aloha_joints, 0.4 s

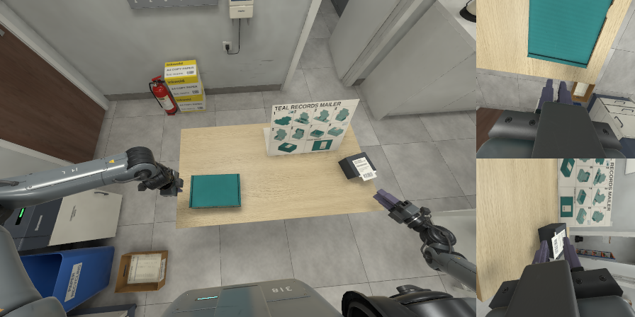R joints -31 71 -44 52 61 44 5, 260 -663 927, 84 33 -42, 39 16 91, 30. L joints 87 49 -118 117 -63 -15 62, 371 245 962, 0 0 -100, -100 4 0, 14. Torso joints 561. Base. Camera 215 -5 1668, 36 -3 -93, -9 -100 0
[1.514, 0.858, -2.052, 2.037, -1.106, -0.264, 1.081, 0.15, -0.547, 1.241, -0.761, 0.915, 1.058, 0.774, 0.083, 0.32, 0.561, 0.000, 0.000, 0.000]

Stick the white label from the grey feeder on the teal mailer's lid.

[1.513, 0.857, -2.053, 2.038, -1.105, -0.265, 1.082, 0.15, -0.123, 1.022, -0.749, 0.468, 0.697, 1.122, -0.064, 0.32, 0.561, 0.000, 0.000, 0.000]
